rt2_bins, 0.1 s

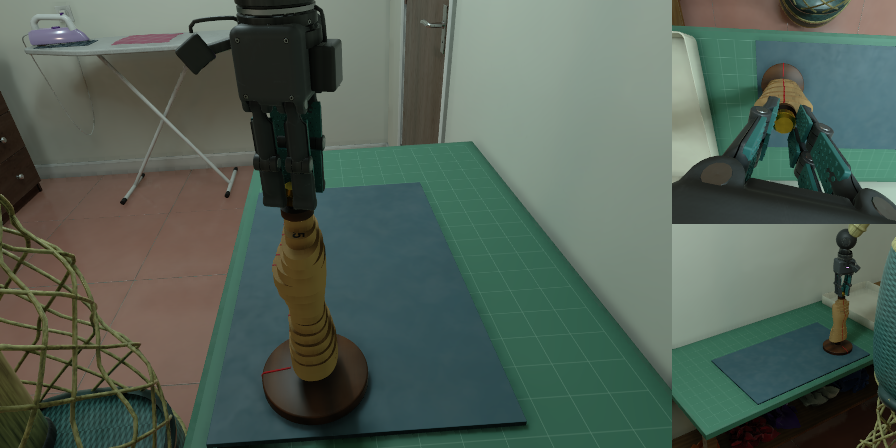R 637 -245 301, -1 2 -100, 29 96 1, 23. Camera 653 -638 498, 5 84 -54, 99 -9 -5

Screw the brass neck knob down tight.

0 128 128 129 128 129 101 255
